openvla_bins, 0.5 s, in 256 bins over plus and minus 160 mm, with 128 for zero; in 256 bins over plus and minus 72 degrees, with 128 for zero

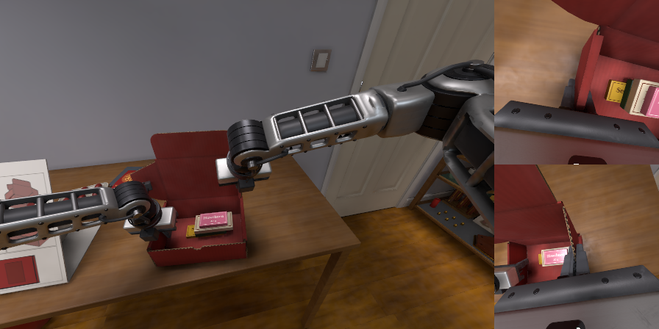R -17 50 487, -9 40 91, 98 -13 16, 2. L -241 203 544, -2 63 78, 99 -7 8, 9. Base. Head -14 34. Camera 493, 0 -83 -56

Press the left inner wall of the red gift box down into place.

128 128 128 128 128 128 0 128 127 129 132 127 129 55 128 128 128 128 128
